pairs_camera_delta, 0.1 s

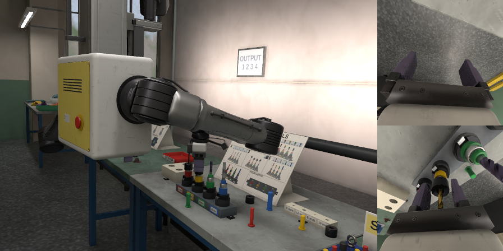R 41 166 1274, -4 99 14, -7 13 -99, 46. L -298 142 1445, -4 99 13, 62 13 -78, 94. Base. Camera 458, 4 -99 -13

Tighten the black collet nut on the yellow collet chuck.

R: position x=+1 y=-1 z=+0 rotation rx=+1.1 ry=-28.7 rz=-3.8 | L: position x=+0 y=+0 z=+0 | base forward=+0 left=+0 turn_left=+0.0
